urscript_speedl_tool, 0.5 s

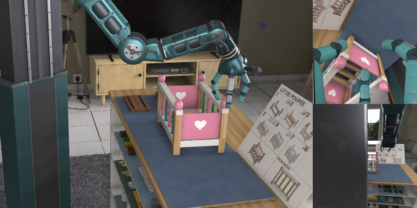R 268 544 1462, 1 100 0, -94 1 -33, 69, tips 0 -43 153, 37 21 153, -37 22 152. Base. Camera 795, 1 36 93, 100 -4 0

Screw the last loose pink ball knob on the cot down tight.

speedl(in_tool([0.125, 0.049, -0.025, 0.00, 0.00, 0.00]), a=5)
rq_move(135)
set_thumb([0.000, 0.000, 0.000])
set_index([0.000, 0.000, 0.000])
set_middle([0.000, 0.000, 0.000])
set_base([0.000, 0.000, 0.000])
